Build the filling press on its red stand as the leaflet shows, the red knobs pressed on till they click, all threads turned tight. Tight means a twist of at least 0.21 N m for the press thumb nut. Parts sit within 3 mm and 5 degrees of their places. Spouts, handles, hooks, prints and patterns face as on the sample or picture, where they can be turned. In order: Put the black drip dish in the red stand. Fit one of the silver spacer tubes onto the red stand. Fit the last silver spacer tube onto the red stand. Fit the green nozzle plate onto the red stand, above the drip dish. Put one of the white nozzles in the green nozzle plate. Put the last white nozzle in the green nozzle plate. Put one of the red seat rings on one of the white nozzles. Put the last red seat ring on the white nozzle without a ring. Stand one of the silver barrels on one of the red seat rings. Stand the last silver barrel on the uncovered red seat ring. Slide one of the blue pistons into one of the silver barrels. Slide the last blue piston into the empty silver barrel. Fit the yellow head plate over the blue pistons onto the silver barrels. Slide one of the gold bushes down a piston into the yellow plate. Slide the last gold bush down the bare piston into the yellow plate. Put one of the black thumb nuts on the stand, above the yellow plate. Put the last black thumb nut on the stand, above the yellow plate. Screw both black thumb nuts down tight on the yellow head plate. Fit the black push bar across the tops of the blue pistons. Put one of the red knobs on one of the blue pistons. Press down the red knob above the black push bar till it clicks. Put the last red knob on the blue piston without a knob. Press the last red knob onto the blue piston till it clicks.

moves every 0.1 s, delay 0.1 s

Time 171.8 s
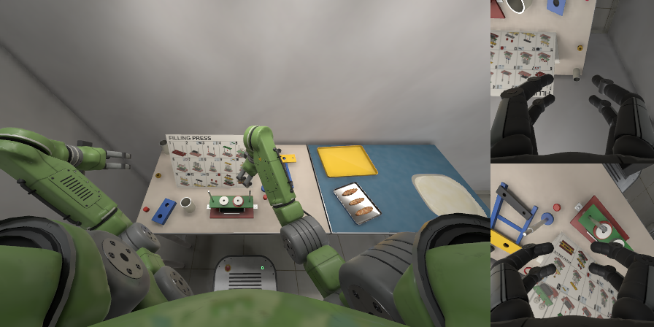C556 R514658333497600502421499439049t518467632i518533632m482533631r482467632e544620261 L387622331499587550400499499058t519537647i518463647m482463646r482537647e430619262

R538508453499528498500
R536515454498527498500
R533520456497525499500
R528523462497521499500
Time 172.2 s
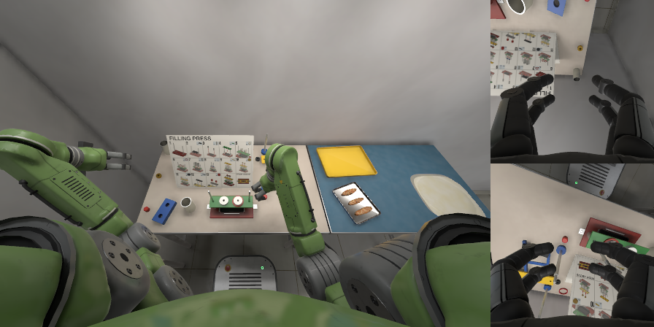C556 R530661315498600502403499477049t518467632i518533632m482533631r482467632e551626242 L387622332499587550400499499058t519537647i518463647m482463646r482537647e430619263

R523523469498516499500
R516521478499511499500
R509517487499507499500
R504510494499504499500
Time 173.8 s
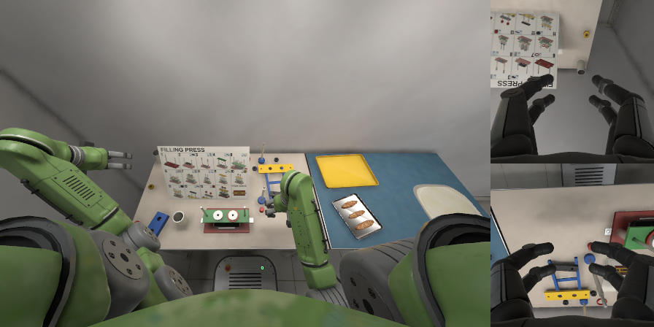C556 R539672303500600500400500500049t518467632i518533632m482533631r482467632e555631234 L387622332499587550400499499058t519537647i518463647m482463646r482537647e431619266

B554483499
B551484499
B546486499
B538488500
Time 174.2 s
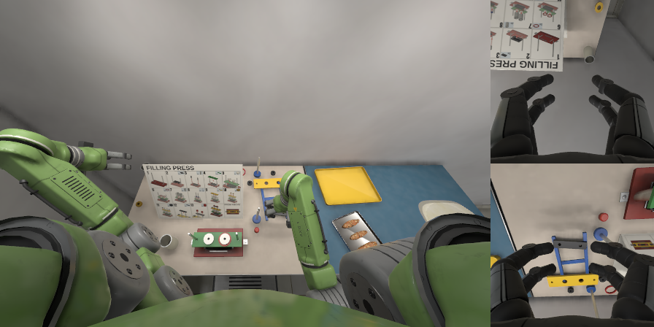C556 R539672302500600500400500500049t518467632i518533632m482533631r482467632e554631232 L386622331499587549400499499058t519537647i518463647m482463646r482537647e430619264

B530490500
B521493500
B510497499
hold
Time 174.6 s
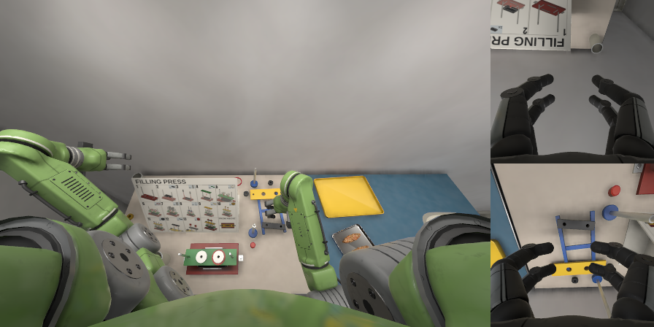C556 R538672301500600500400500500049t518467632i518533632m482533631r482467632e553631228 L386622330499587549400499499058t519537647i518463647m482463646r482537647e429619260

hold
hold
hold
hold
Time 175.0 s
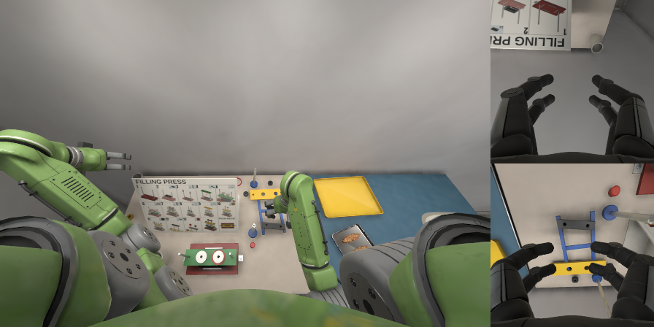C556 R539672303500600500400500500049t518467632i518533632m482533631r482467632e554631232 L387622332499587550400500499058t519537647i518463647m482463646r482537647e430619264

hold
hold
hold
hold
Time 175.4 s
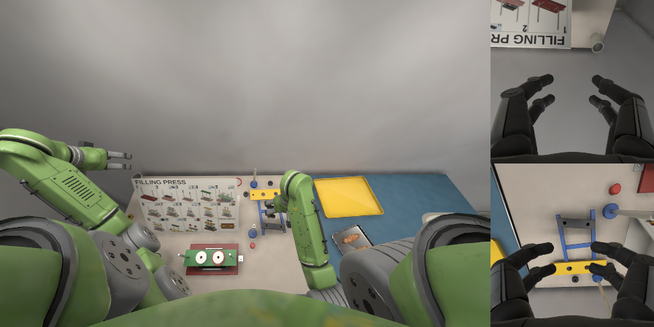C556 R539672303500600500400500500049t518467632i518533632m482533631r482467632e554631230 L387622332499587549400499499058t519537647i518463647m482463646r482537647e430619262

R489502502
R477509508
R466518514
R460523518
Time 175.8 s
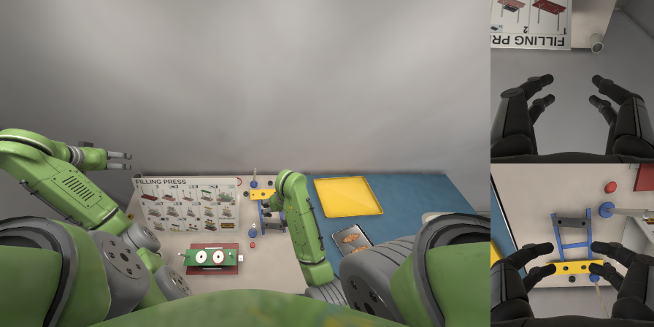C556 R532675306500600500400500500049t518467632i518533632m482533631r482467632e553634237 L387622332499587550400499499058t519537647i518463647m482463646r482537647e430619263

R461522520
R466518518
R475515513
R485512508
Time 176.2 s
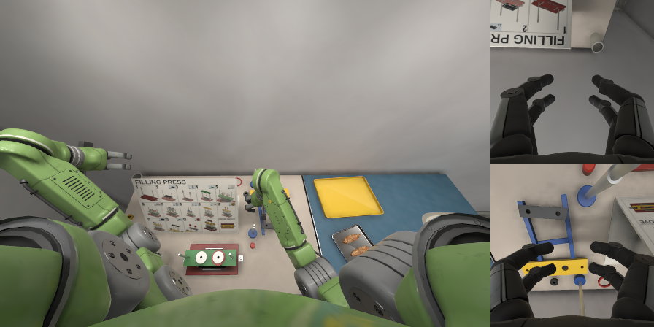C556 R516684313501600499400501500049t518467632i518533632m482533632r482467632e549638247 L387622332499587549400499499058t519537647i518463647m482463646r482537647e430619262

R494507503
hold
hold
hold
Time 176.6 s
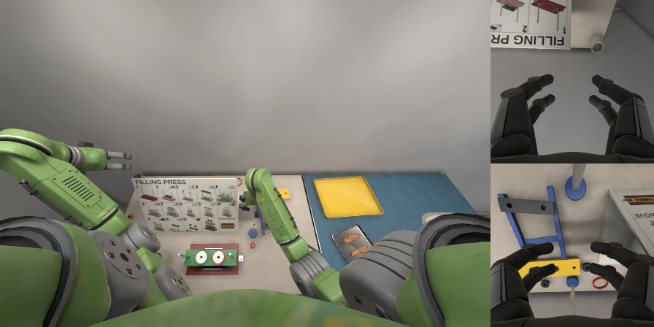C556 R513687315500600500400500500049t518467632i518533632m482533632r482467632e549639248 L387622332499587550400499499058t519537647i518463647m482463646r482537647e430619263

hold
hold
R501500499
R501501499 L501499499
hold
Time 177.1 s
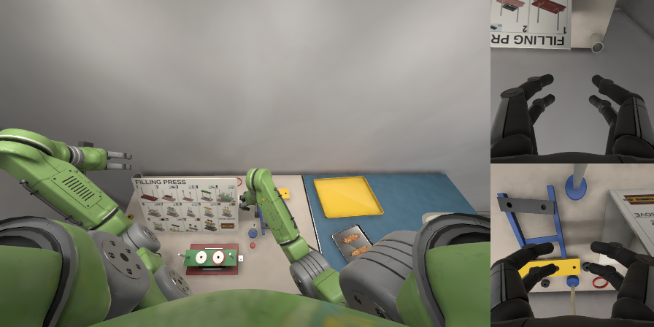C556 R513687315500600500400500500049t518467632i518533632m482533632r482467632e549639248 L387622332499587550400499499058t519537647i518463647m482463646r482537647e430619262

hold
hold
R497499500
R492499500
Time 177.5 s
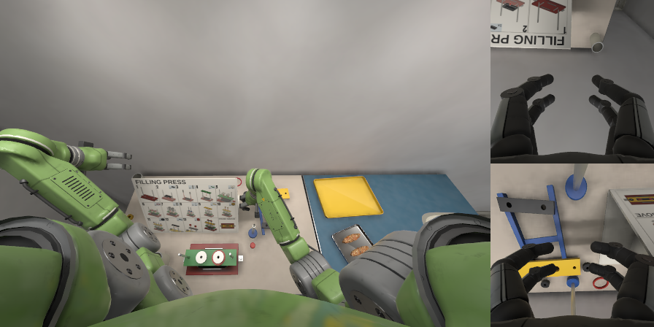C556 R513687315500600500400500500049t518467632i518533632m482533632r482467632e548639249 L387622332499587550400499499058t519537647i518463647m482463646r482537647e430619263

R490500499
R490500499
R490500499
R490500499
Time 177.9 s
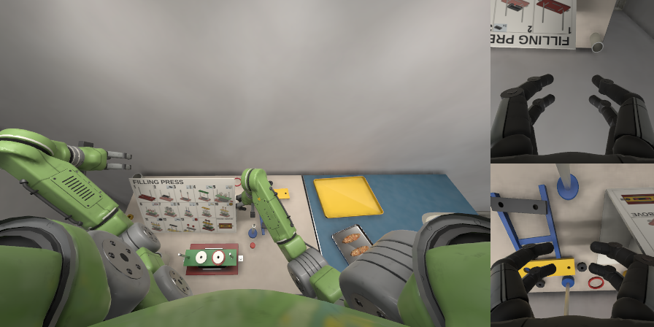C556 R508687315500600500400500500049t518467632i518533632m482533632r482467632e547639250 L387622332499587550400499499058t519537647i518463647m482463646r482537647e430619263

R490500499
R492499500i500500501
R500499503
R508499506i500501501
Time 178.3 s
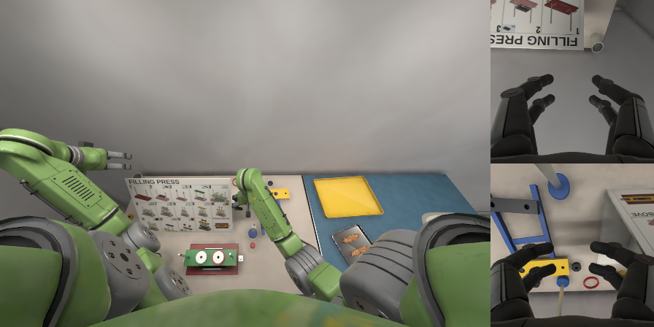C556 R505687316500600500400500500049t518467632i518533632m482533632r482467632e546639252 L387622332499587550400499499058t519537647i518463647m482463646r482537647e430619263

R509500504
Ri500500499
hold
hold
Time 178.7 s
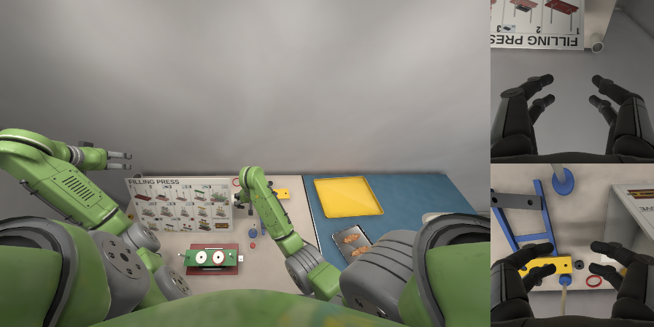C556 R507687317500600500400500500049t518467632i518533632m482533632r482467632e546639252 L387622332499587550400499499058t519537647i518463647m482463646r482537647e430619262

R500487499
R501475500501500500500
R504469507501499500500
R508467516501497500500
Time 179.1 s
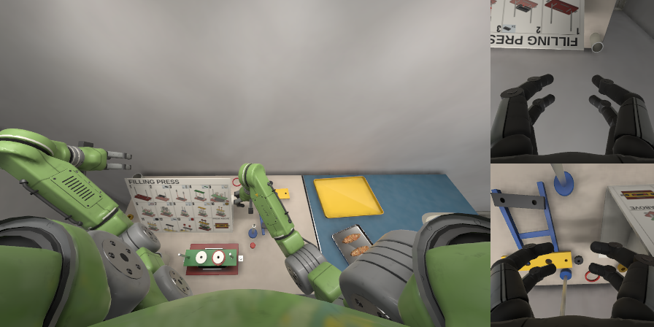C556 R508679319500600501400500500049t518467632i518533632m482533632r482467632e545637254 L387622332499587550400500499058t519537647i518463647m482463646r482537647e430619263

R510462527502496500500
R509459536503495500500e491471526
R502458541504493500500e489465530
R492461541504492500500e486468533
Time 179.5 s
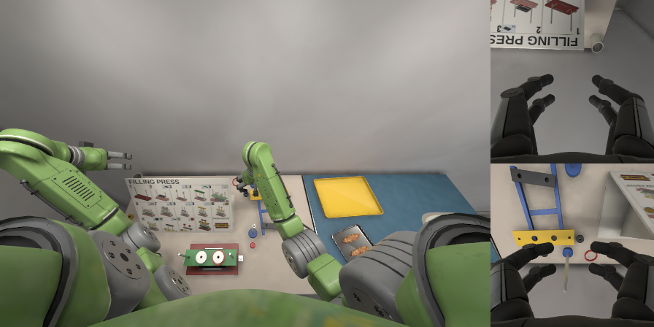C556 R510662333499600505400500492049t518467632i518533632m482533632r482467632e541625265 L387622332499587550400499499058t519537647i518463647m482463646r482537647e430619263

R476476537503490500500
R463496532502488500500
R462520526500489500500
R468539520499491500500
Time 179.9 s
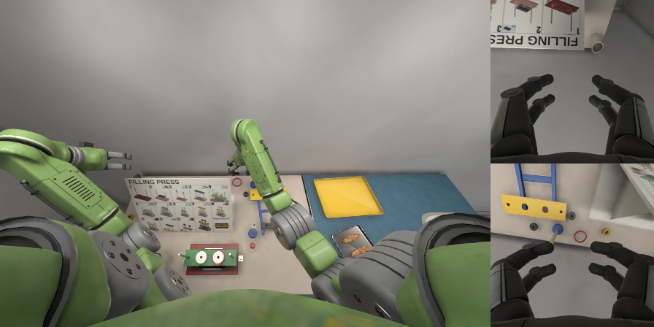C556 R497659348499600506403500476049t518467632i518533632m482533632r482467632e532620279 L387622332499587550400499499058t519537647i518463647m482463646r482537647e430619262

R478551516498492500500
R487556514498493500500
R494558512499495500500
R499557510499497500500
